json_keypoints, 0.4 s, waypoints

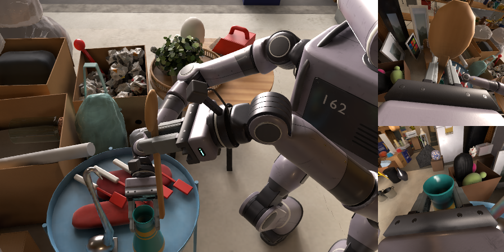R 580 -243 692, 61 75 -26, 77 -63 -1, 51. L 576 -182 1051, 50 -75 -43, -83 -55 -1, 19. Camera 820 164 1499, -49 -51 -70, -72 70 0
{"right": {"points": [507.4, -333.1, 724.0, 553.1, -220.9, 692.7, 607.9, -265.9, 691.8]}, "left": {"points": [516.1, -91.7, 1103.3, 559.8, -192.6, 1051.2, 592.6, -170.9, 1051.7]}}

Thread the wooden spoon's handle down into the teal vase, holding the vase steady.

{"right": {"points": [510.2, -324.9, 765.3, 556.3, -214.1, 734.8, 604.6, -251.1, 734.2]}, "left": {"points": [515.4, -91.4, 1104.0, 567.1, -187.0, 1052.2, 583.8, -176.0, 1052.4]}}
